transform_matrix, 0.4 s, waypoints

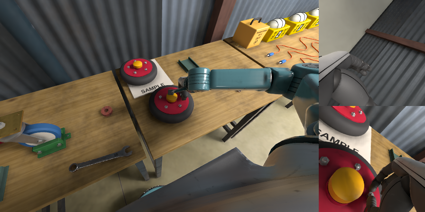R 463 -300 54, 0 0 -100, 92 -39 0, 2, tips 13 34 107, 19 57 109, 7 45 63. L 434 438 631, 100 -9 2, -8 -96 -26, 96, tips 15 12 123, 21 -106 124, 4 -106 125. Base. Head -25 54. Camera 134 -31 535, 53 -25 -81, -42 -91 0
right matrix: 0.392 0.920 0.002 0.463 0.920 -0.392 0.000 -0.300 0.001 0.002 -1.000 0.054; gripper: 0.002; thumb: 0.013 0.034 0.107; index: 0.019 0.057 0.109; middle: 0.007 0.045 0.063
left matrix: -0.045 -0.077 0.996 0.434 -0.255 -0.963 -0.086 0.438 0.966 -0.258 0.024 0.631; gripper: 0.096; thumb: 0.015 0.012 0.123; index: 0.021 -0.106 0.124; middle: 0.004 -0.106 0.125
base: 0.000 0.000 0.000
head: -0.438 0.941

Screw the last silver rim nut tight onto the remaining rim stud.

right matrix: 0.375 0.927 -0.004 0.461 0.927 -0.375 0.004 -0.302 0.002 -0.005 -1.000 0.053; gripper: 0.004; thumb: 0.013 0.032 0.107; index: 0.019 0.059 0.109
left matrix: -0.045 -0.077 0.996 0.434 -0.255 -0.963 -0.086 0.438 0.966 -0.258 0.023 0.631
